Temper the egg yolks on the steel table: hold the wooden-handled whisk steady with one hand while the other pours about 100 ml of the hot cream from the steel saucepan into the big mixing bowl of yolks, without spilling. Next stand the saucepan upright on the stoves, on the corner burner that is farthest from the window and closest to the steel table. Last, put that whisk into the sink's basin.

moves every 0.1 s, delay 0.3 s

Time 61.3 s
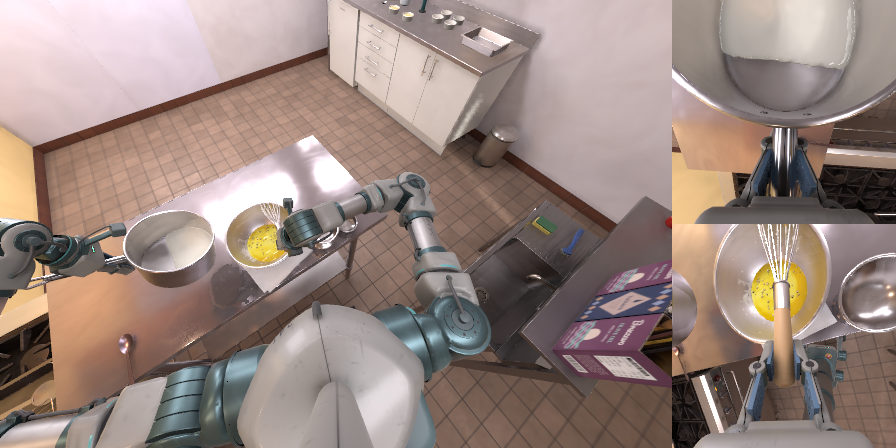C561 R467652323465591522590527534021e558621343 L365644293508599510564503424000e363610210 E485561

R524489535505498493500 L504509485509489490500e512538481
R523489533505498493500 L504510485509489490500
R521491529505498494500 L504510485510489491500
R518492525504499495500 L504508486510489491500
R516492521504499496500 L503507487509491491500
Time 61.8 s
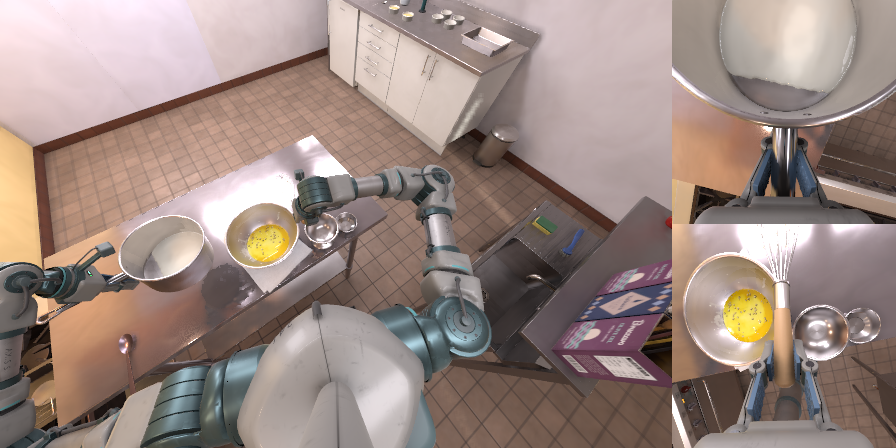C561 R479647343476593528591511540021e570615343 L364653285516596525580502440000e368632199 E485561

R513493517503499497500 L503505489509492492500
R511494514502499497500e502492500 L503503491508493494500
R509495510502499498500 L503499494507495495500
R507496506502500499500 L503498495507497496500
R505497503
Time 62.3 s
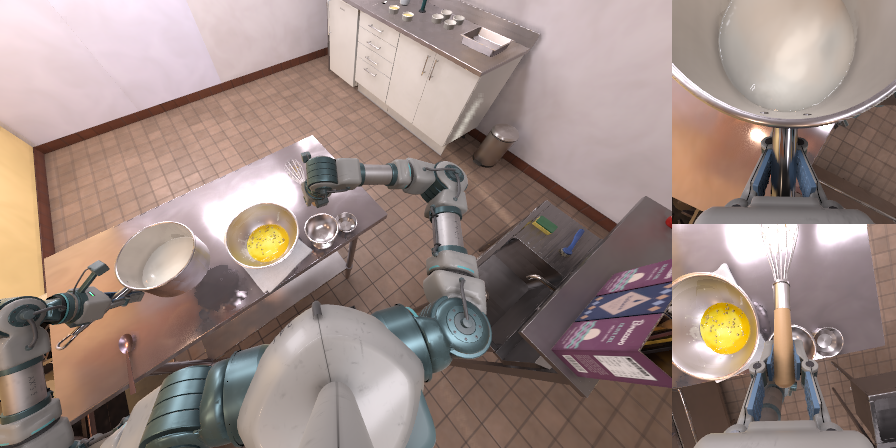C561 R485644355483593533591502542021e574611342 L365660280519591536590499456000e376647192 E485561

R503498500501500500500
hold
R503498498
hold
hold
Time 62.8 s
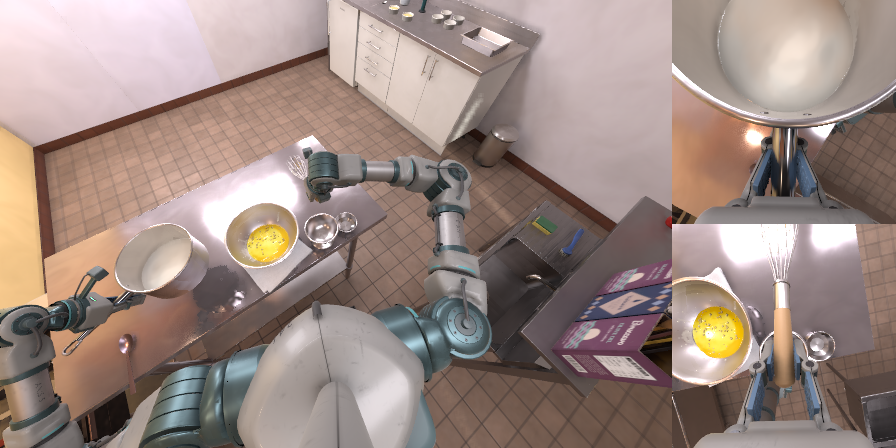C561 R487643357484593534590500543021e575610342 L365661279519590538591499458000e378649191 E485561

B498505500
B494515500
B489527500
B485539500
L493497493506500496500 B481548499
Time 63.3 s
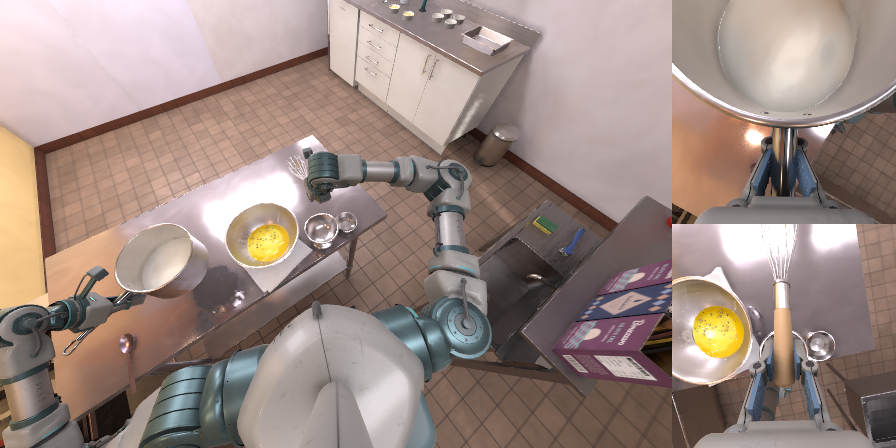C561 R486644356483593534590501543021e572610341 L364661278519591538591499458000e375649189 E485561

B478555499
B477558500
B477557500
B477554499
L507491501 B479549499
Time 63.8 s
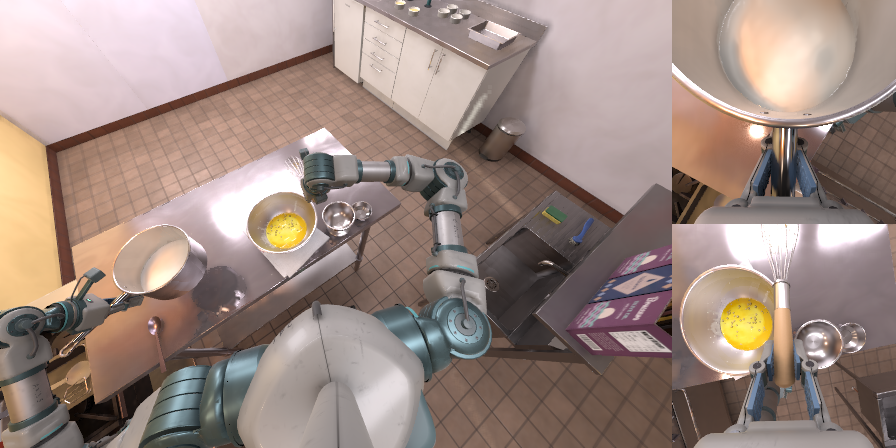C561 R484643356484592534590500543021e570610342 L362661278519590538591498458000e375649190 E485561

B483542500
B487533500
B491521500
B495510500
hold
